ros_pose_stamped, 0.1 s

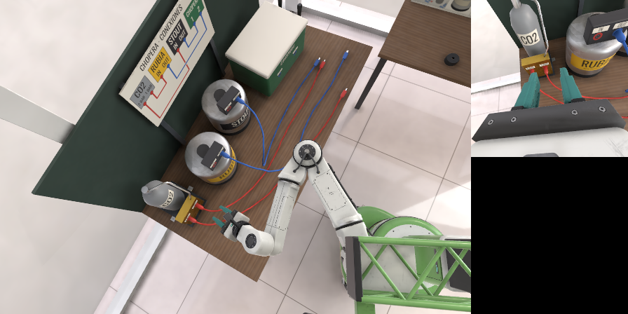R 809 -129 330, 71 -41 -58, -50 -87 0, 38. Base. Camera 563 -60 1436, 17 -25 -95, -99 -5 -16
pose: {position: {x: 0.8086, y: -0.1288, z: 0.3298}, orientation: {x: 0.857, y: -0.230, z: 0.445, w: 0.120}}
gripper: {position: 0.0385}
base: {forward: 0.0000, left: 0.0000, turn_left: 0.000}

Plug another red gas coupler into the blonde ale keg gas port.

pose: {position: {x: 0.8083, y: -0.1291, z: 0.3299}, orientation: {x: 0.857, y: -0.229, z: 0.445, w: 0.120}}
base: {forward: -0.0208, left: -0.0274, turn_left: -0.064}
